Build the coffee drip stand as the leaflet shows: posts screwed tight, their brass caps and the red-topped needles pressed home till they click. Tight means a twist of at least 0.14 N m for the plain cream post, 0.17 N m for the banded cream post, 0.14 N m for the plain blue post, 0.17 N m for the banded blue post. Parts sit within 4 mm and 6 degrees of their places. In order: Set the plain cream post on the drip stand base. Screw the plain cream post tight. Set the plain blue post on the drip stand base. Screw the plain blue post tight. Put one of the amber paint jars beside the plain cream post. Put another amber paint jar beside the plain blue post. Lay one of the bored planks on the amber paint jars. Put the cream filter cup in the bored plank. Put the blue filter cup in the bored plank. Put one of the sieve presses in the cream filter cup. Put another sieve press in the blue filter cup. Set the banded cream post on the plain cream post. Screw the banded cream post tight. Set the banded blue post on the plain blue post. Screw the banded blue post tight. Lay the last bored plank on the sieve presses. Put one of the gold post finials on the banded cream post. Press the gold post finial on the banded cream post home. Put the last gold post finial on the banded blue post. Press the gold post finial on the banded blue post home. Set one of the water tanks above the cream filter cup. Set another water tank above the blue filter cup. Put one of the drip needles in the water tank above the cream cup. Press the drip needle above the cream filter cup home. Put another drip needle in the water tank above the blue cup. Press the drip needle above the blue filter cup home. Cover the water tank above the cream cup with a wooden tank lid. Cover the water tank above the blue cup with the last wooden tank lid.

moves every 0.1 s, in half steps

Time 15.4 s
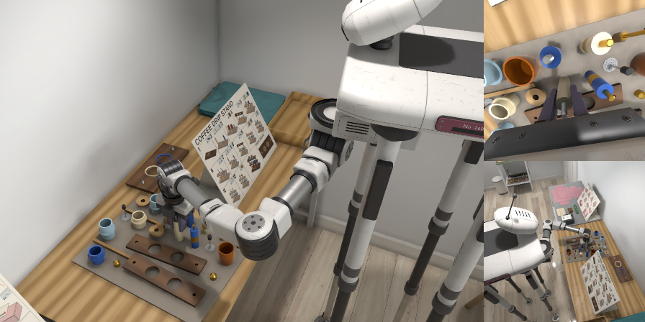C540 R448768487500600500587500451024e507697419

R495422505500496500500
R491402514500494500500
R479398534500486500500
R467410553500478500500
R453438572500470498500
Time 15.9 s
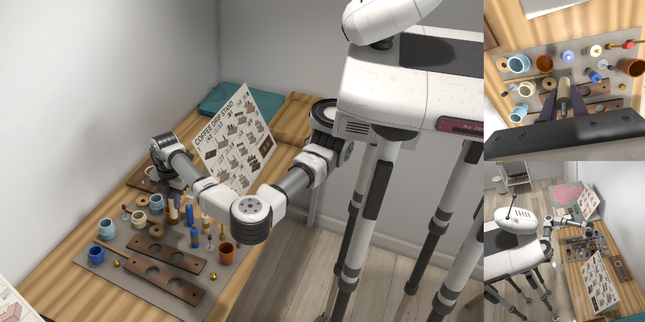C540 R444745493500600500592500460024e501686423

R446464584500464500500
R443488591500460500500
R443504591500460500500
R443514591500462500500e439512584
R441518592500462502500e443518589
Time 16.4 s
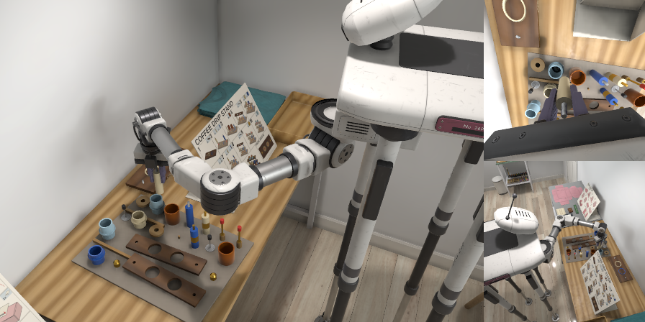C540 R431741513501600500599499489024e483684443

R441518592500460502500
R441518592500460502500
R443522591500460502500
R443526589500462502500
R447530582500464502500
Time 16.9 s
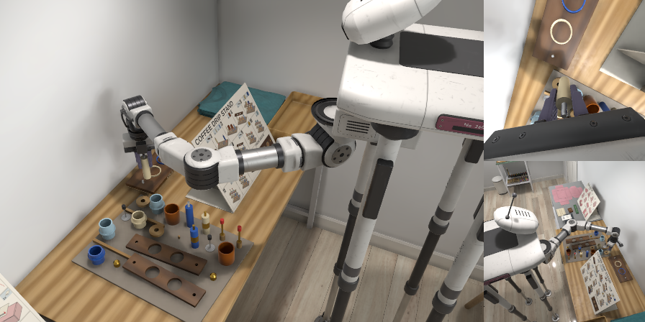C540 R415746539501600501596499526024e472687468

R453532572499470502500
R468530548499480502500
R481526525500490502500
R493516506
R498506500500498500500
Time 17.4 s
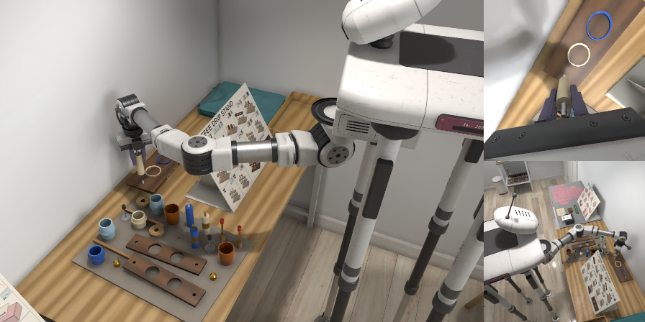C540 R408753550500600501591500541024e469690482

hold
hold
hold
hold
hold
R500512500500492500500
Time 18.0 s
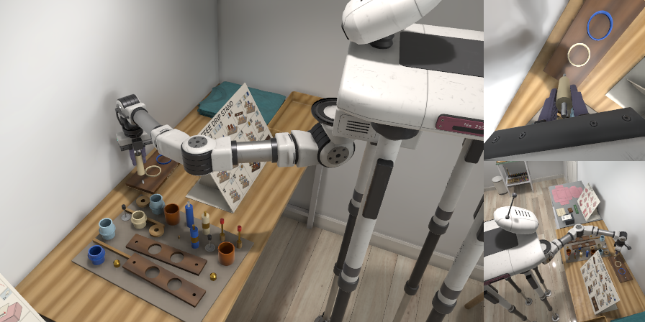C540 R408753550500600500591500542024e469690483

R500524500500486500500
R502538501500484500500
R500544502500486502500
R502540500
R500528500
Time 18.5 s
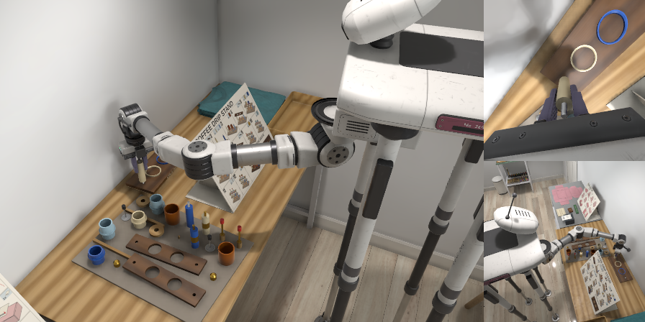C540 R408762550499600500586500552024e469694483

R500518500
R500516500
hold
hold
R500504500500522500500
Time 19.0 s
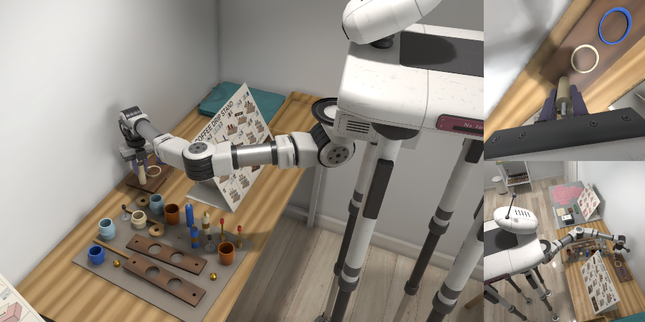C540 R408764550499600500586500551024e469696483

R500504500500548500500
R500504500500580500500
R500504500500602500500
R500504500500614500500
R500504500500616500500
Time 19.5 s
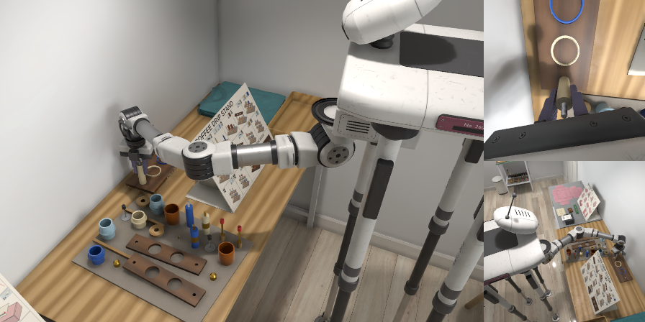C540 R408764550500600501597501476024e469695483

R500504500500618500500
R500504500500618500500
R500504500500618500500
R500504500500616500500e500506500
R500504500500616500500
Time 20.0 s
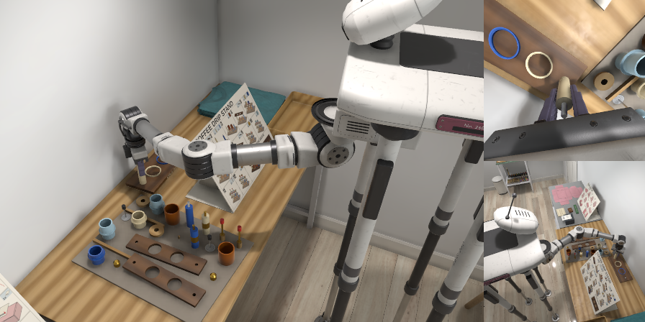C540 R408764550500600500541500409024e469695483

R500504500500618500500
R500504500500618500500
R500504500500614500500
R500502500500594500500
R500500500500570500510
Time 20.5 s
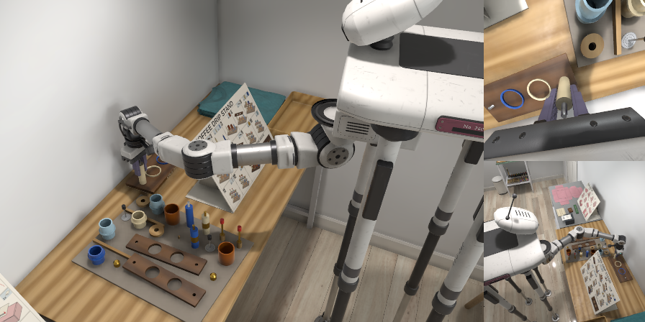C540 R408764550500600500444500417024e469694484

R500500498500540500509
hold
hold
hold
hold
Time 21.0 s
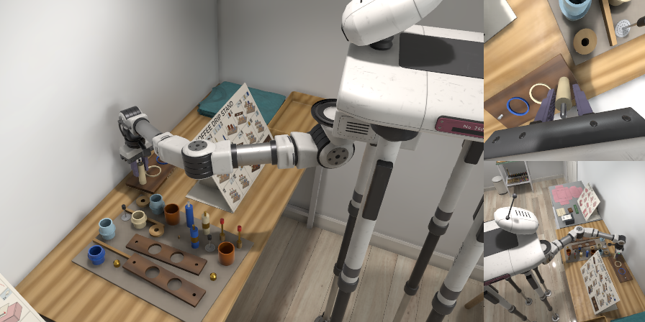C540 R408764550500600500435500424033e469694484

R500500502500496500500
R500500502500478500500
R500500500500454500500
R500500500500424500500
R500500500500400500500
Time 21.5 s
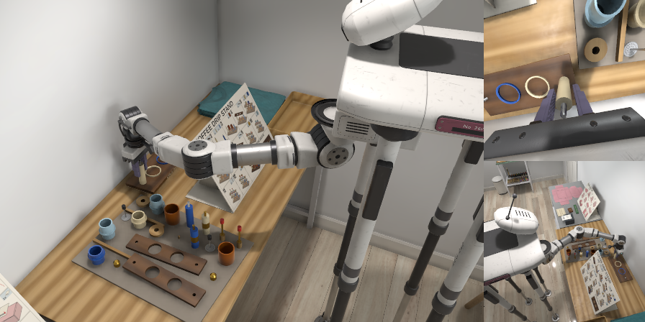C540 R408764550500600500460500408033e469694484

R500500500500388500500
R500500500500384500500
R500500500500384500500
R502500500500384500500e500506498
R502500500500384500500
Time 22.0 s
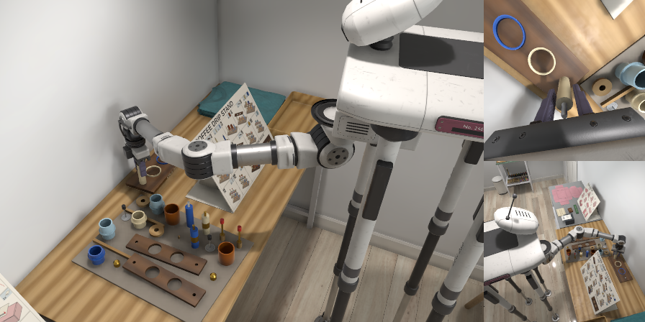C540 R408764550500600500555500417033e469694483

R500500500500384500500
R498498500500384500500
R500500500500386500500
R500500500500386500500
R500500500500388500500
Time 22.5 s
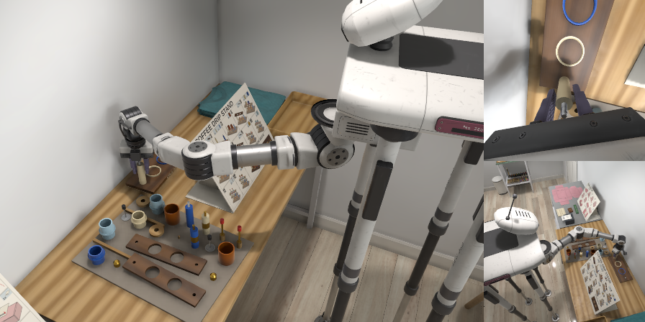C540 R408764550500600500600500502033e469695483

R500500500500406500500
R500500500500430500467
R500500500500462500500
hold
hold
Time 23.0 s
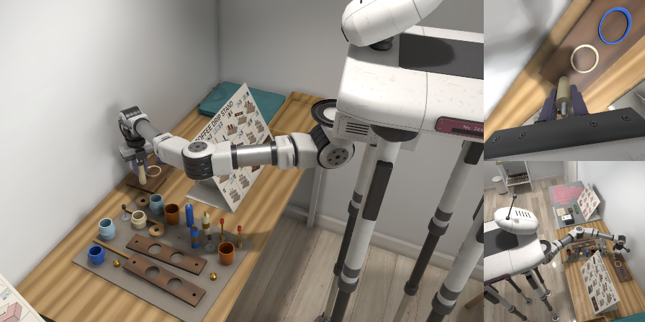C540 R408764550500600500586500551024e469695483

R500500500500504500500
R500502500500522500500
R500502500500546500500
R500502500500578500500e502510500
R500502500500602500500
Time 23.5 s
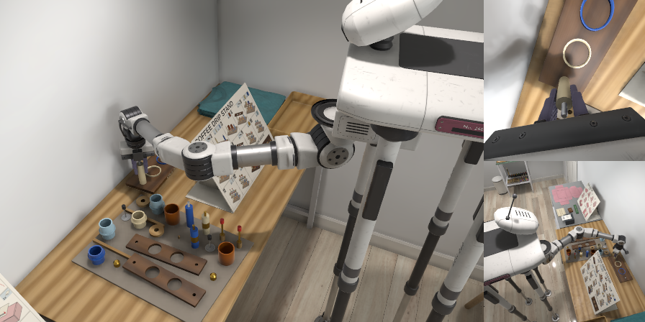C540 R408764550500600500599500514024e469695483

R500502500500612500500
R500502500500614500500
R500502500500616500500
R500502500500616500500
R500502500500616500500
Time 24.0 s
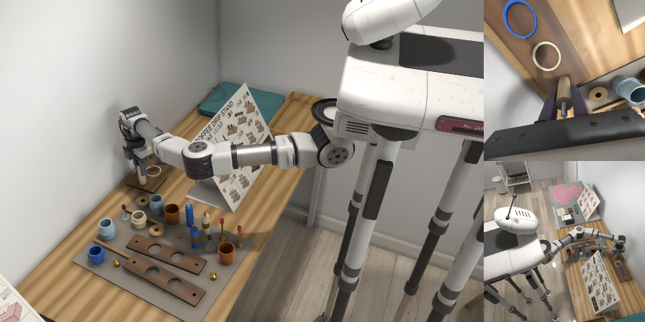C540 R408764550500600500566500425024e469695483

R500504500500616500500
R500502500500616500500
R500502500502616500500
R500502500502616500500
R502502500500612500500
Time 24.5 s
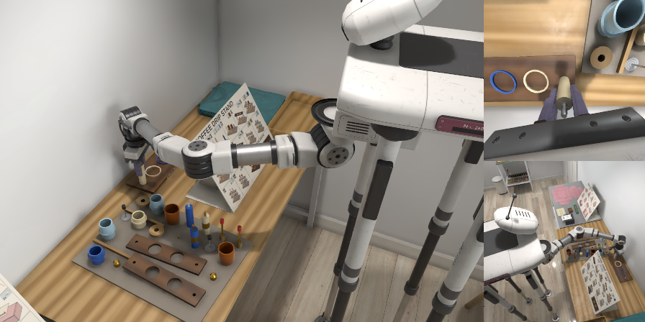C540 R408764550500600500471500404024e469694484

R502502500500592500500
R500500500500568500500
R500500498500538500500
hold
hold
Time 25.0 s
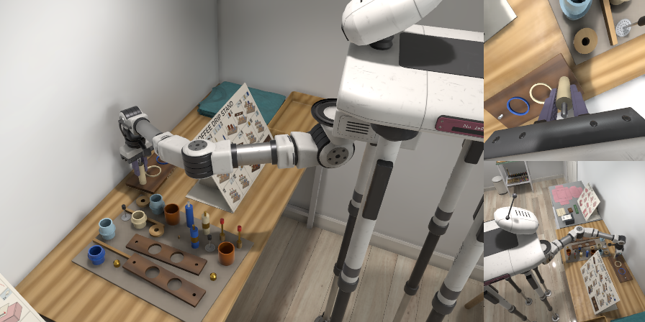C540 R408764550500600500435500424024e469694484

R500500500500500500500
hold
hold
R500500498500500500510
R500500498500500500509
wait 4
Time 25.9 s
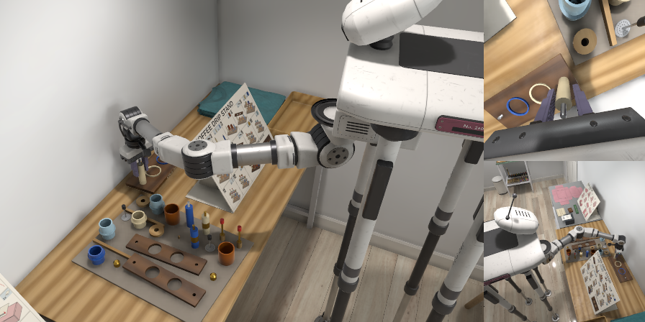C540 R408764550500600500435500424033e469694483

R500500502500488500500
R500500502500466500500
R500500500500438500500
R500500500500410500500
R500500500500392500500
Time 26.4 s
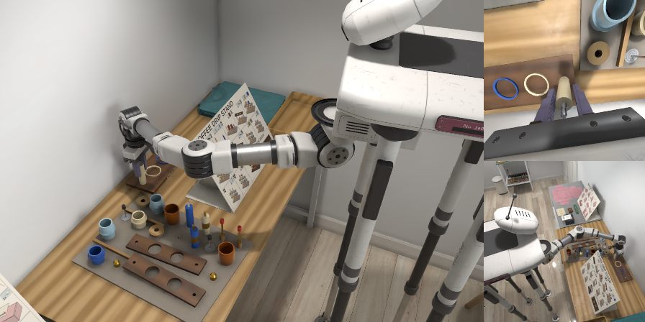C540 R408764550500600500478500402033e469694483

R500500500500386500500
R500500500500384500500e501508498
R500500500500384500500
R502500500500384500500
R500500500500386500500
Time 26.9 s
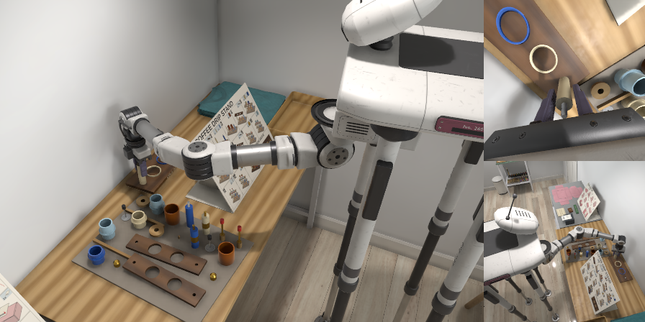C540 R408764550500600500571500430033e469695483

R500500500502384500500
R500500500502384500500
R500500500500384500500
R500500500500386500500
R500500500500398500500
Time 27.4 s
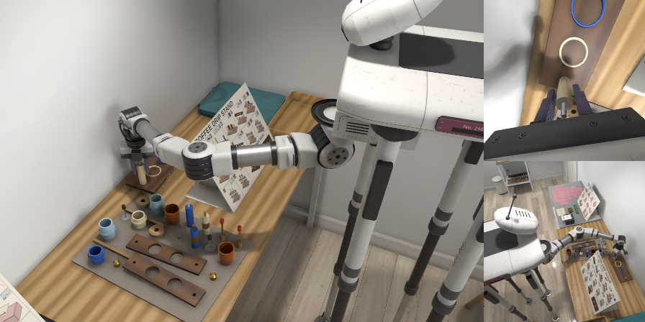C540 R408764550500600501598500521033e469695483

R500500500500418500500
R500500500500446498467
R500500500500474500500
hold
hold
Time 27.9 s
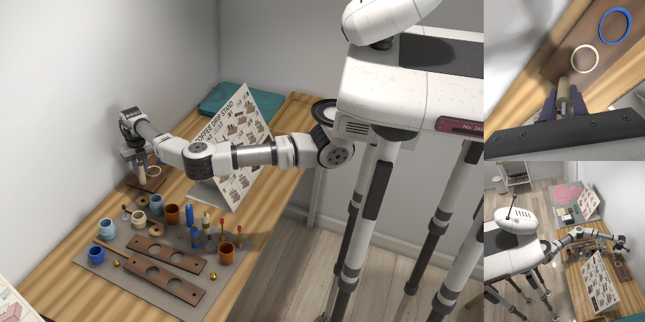C540 R408764550500600501586500552024e469695483

hold
hold
R500502500500512500500
R500502500500534500500
R500502500500564500500
R500504500500590500500
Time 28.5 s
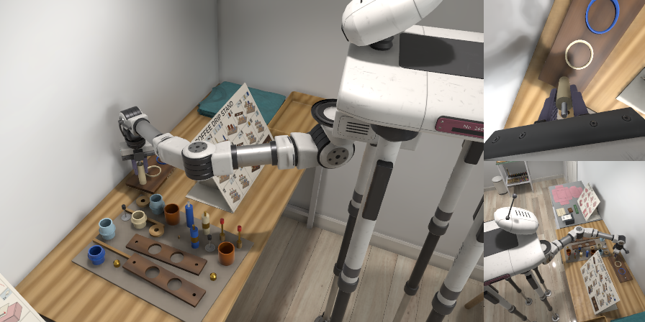C540 R408764550500600500597500523024e469695483

R500504500500608500500
R500504500500614500500
R500504500500616500500
R500504500500616500500
R500504500500616500500
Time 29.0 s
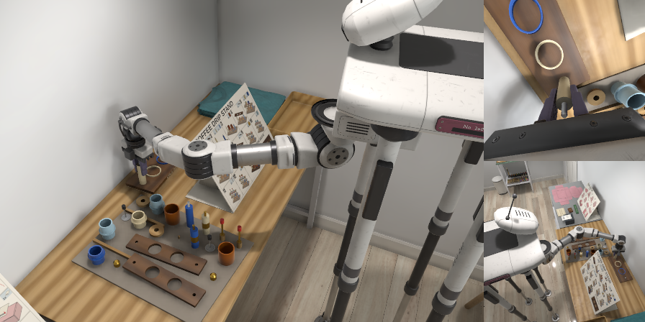C540 R408764550500600500573500431024e469694483

R500504500500616500500
R500504500500616500500
R500504500502616500500
R500504500502616500500
R502504500500616500500
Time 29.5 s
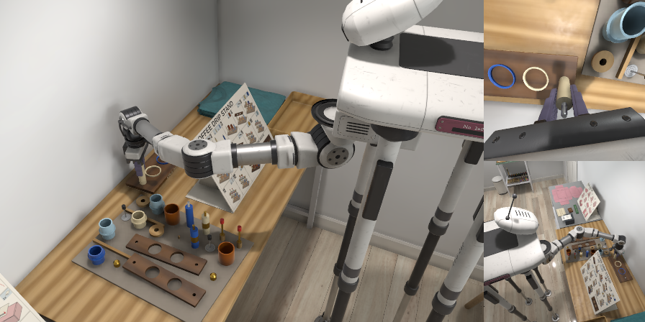C540 R408764550500600500481500402024e469694484

R502502500500602500500
R500502500502582500500
R500500500502554500510e501506496
R500500500500526500509
hold
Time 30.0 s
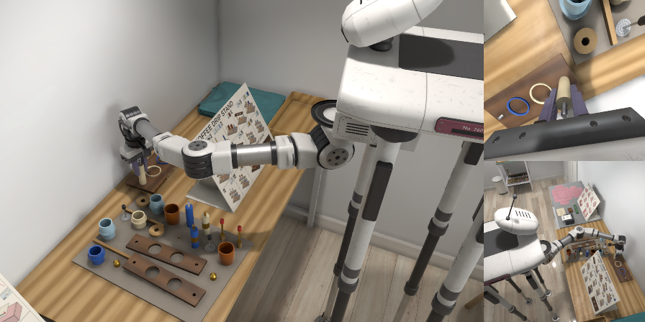C540 R408764550500600500435500424024e469694484

hold
hold
hold
R500502500500488500500
R500500500500466500500
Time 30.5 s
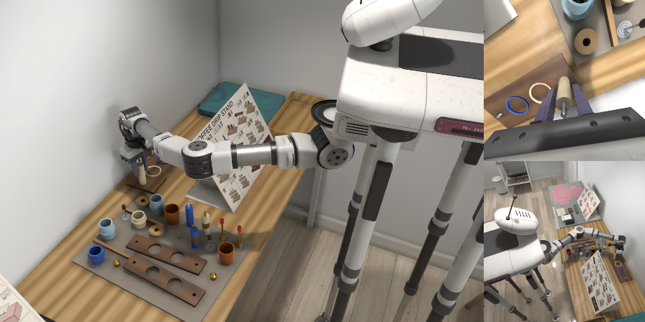C540 R408765550500600500439500421033e469694484

R502500500500436500500
R500500500500410500500
R500500500500392500500
R500500500500386500500
R500500500500384500500
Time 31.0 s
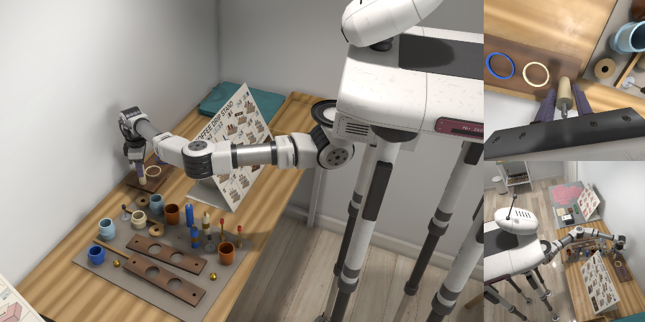C540 R408765550500600500508500400033e469694483

R500500498500384500500
R500500500500384500500e502510500
R500500500500386500500
R500500500500384500500
R500502500500384500500
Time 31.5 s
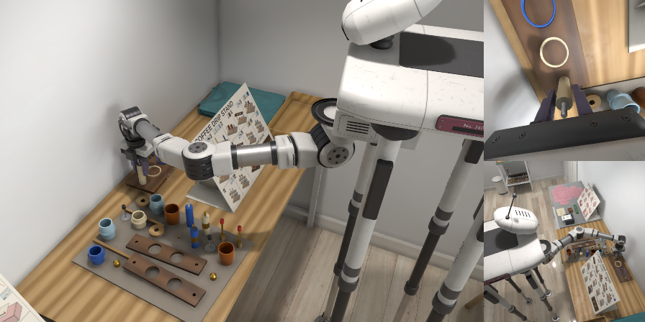C540 R408765550500600500589500454033e469696483

R500500500500384500500
R500500500500386500500
R500500500500398500500
R500500500500418500500
R500500500500446500500
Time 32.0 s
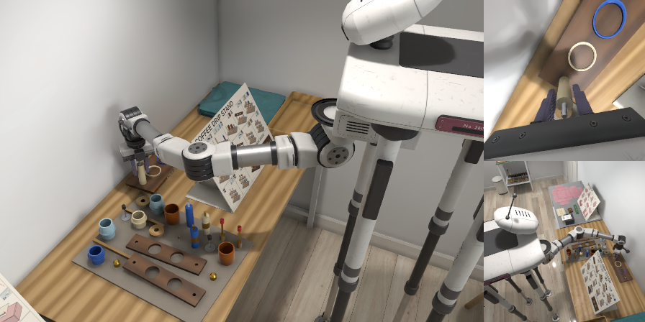C540 R408765550500600500591500541033e469696483

R500500500500474500500
hold
hold
R500500500500502500467
hold
hold
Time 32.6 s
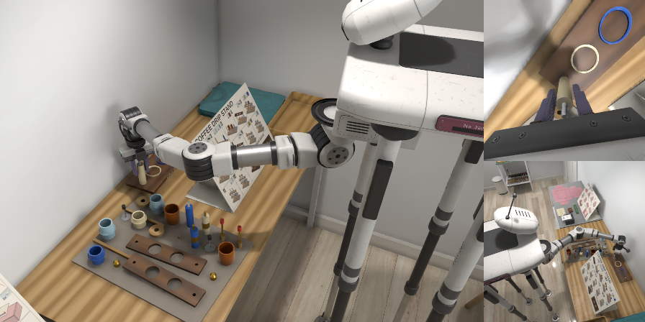C540 R408765550500600500586500551030e469696483

hold
hold
hold
R500500500500504500500
R500500500500522500500
R500502500500546500500
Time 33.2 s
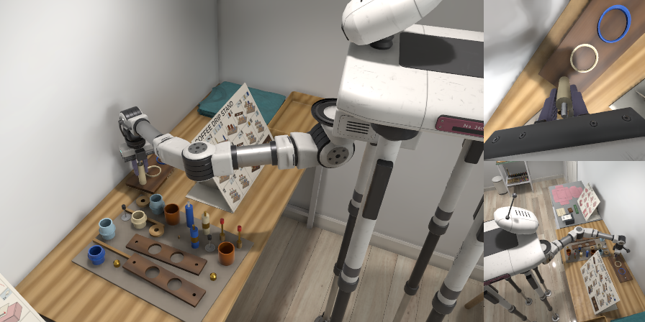C540 R408765550500600500589500546024e469696483

R500502500500576500500
R500502500500600500500
R500502500500612500500
R500502500500616500500
R500502500500616500500
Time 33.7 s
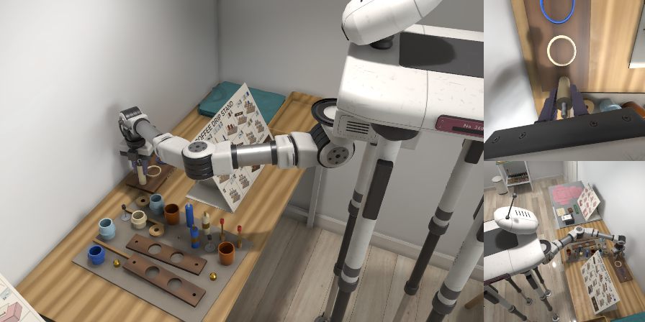C540 R408765550500600500594500466024e469695483

R500502500502616500500
R500502500502616500500
R500502500500616500500
R500502500500616500500
R500502500502616500500
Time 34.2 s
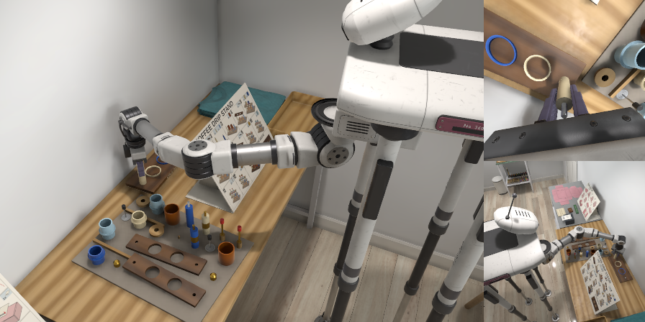C540 R408765550500600500531500405024e469694484

R500502500502616500500
R500502500500612500500
R500502500500592500500
R500500500502568500510
R500500500500538500509
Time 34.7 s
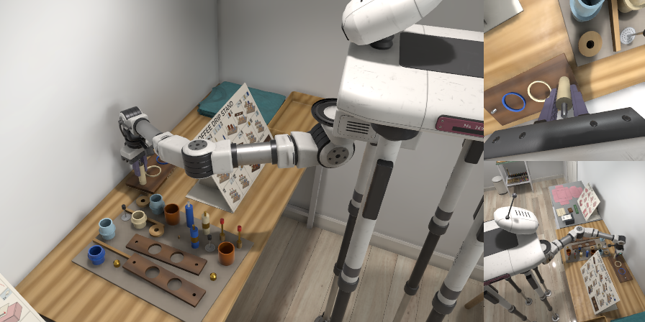C540 R408765550500600500440500420024e469694484

hold
hold
R500498500502496500500
R500500500502478500500
R500500500500454500500e501508498
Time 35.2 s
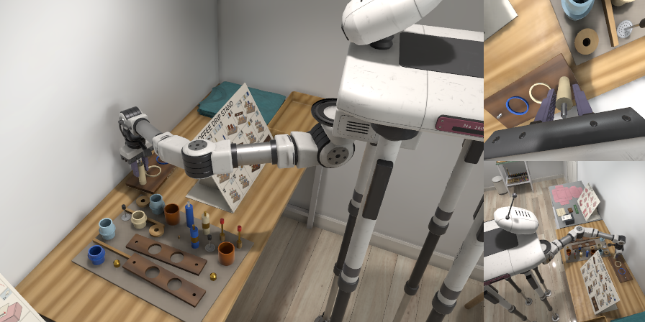C540 R408765550500600501439500421032e469694483

R500500500500422500500
R500500500500400500500
R500500498500388500500
R500500500500384498500
R500500500500384498500
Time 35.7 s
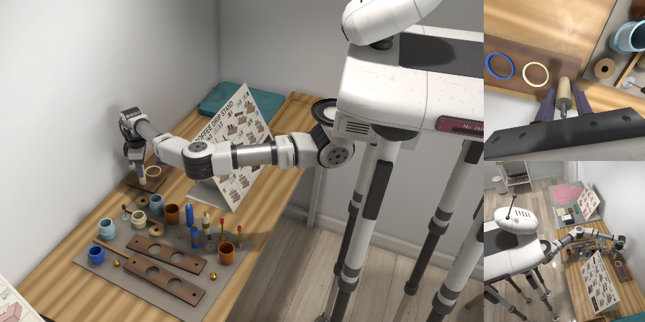C540 R408765550499600500508500400033e469695483

R500500500500384500500
R500500500500384500500
R500500500500384500500
R500500500500384500500
R500500500500386500500
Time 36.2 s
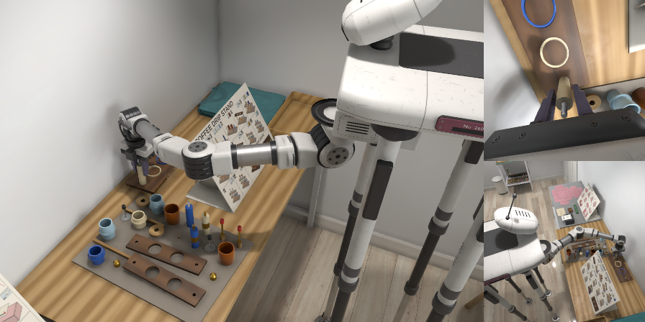C540 R408765550500600500589500454033e469695483

R500500500500386500500
R500500500500388500500
R500500500500406500500
R500500500500430500467e500508500
R500500500500462500500
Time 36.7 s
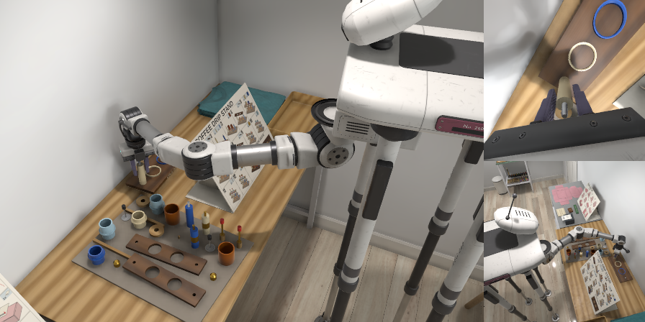C540 R408765550499600500589500546032e469695483

hold
hold
hold
hold
R500500500500504500500
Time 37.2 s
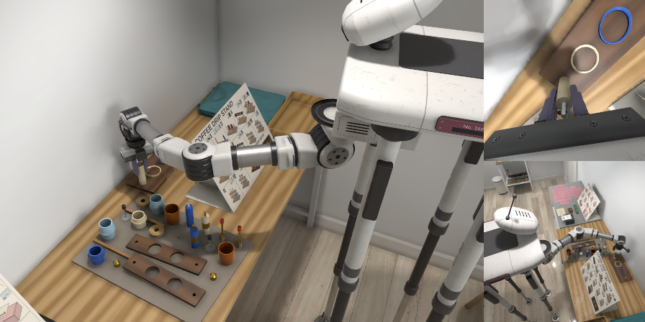C540 R408765550500600500586500551024e469696483

R500502500500522500500
R500502500500546500500
R500502500500578500500
R500502500500600500500
R500504500500612500500
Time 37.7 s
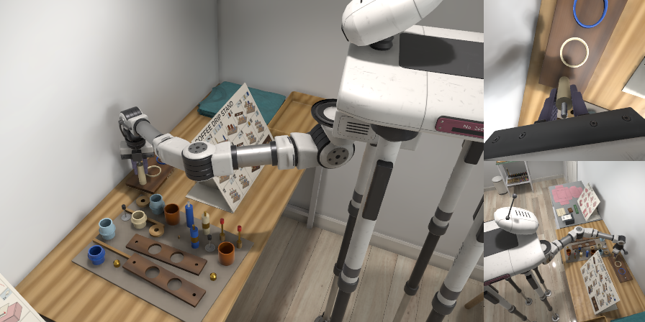C540 R408765550500600500600500505024e469696483

R500504500500616500500
R500502500500616500500
R500502500500616500500
R500502500500616500500
R500502500500616500500
